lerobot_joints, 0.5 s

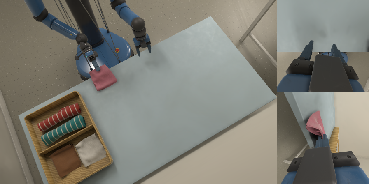R joints -30 -22 108 -60 -33 -24, 475 -106 50, 94 1 -33, 33 0 94, 4. L joints -1 11 110 0 -104 -9, 540 208 101, 28 0 -96, -17 -98 -5, 63. Torso joints 672. Base. Camera 1137 -102 1318, -29 11 -95, 48 88 -4
{"right_j1.pos": -30.5, "right_j2.pos": -21.7, "right_j3.pos": 107.5, "right_j4.pos": -60.0, "right_j5.pos": -33.1, "right_j6.pos": -23.7, "right_grip.pos": 4, "left_j1.pos": -1.0, "left_j2.pos": 10.8, "left_j3.pos": 109.6, "left_j4.pos": -0.1, "left_j5.pos": -103.8, "left_j6.pos": -9.3, "left_grip.pos": 67, "t1.pos": 671.5, "forward.pos": 0.0, "left.pos": 0.0, "turn_left.pos": 0.0}

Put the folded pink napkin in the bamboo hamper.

{"right_j1.pos": -27.1, "right_j2.pos": -18.2, "right_j3.pos": 114.7, "right_j4.pos": -38.7, "right_j5.pos": -41.5, "right_j6.pos": -46.8, "right_grip.pos": 6, "left_j1.pos": 10.4, "left_j2.pos": 10.4, "left_j3.pos": 110.4, "left_j4.pos": 2.8, "left_j5.pos": -103.2, "left_j6.pos": -22.5, "left_grip.pos": 74, "t1.pos": 671.5, "forward.pos": 0.1, "left.pos": 0.0, "turn_left.pos": 0.0}
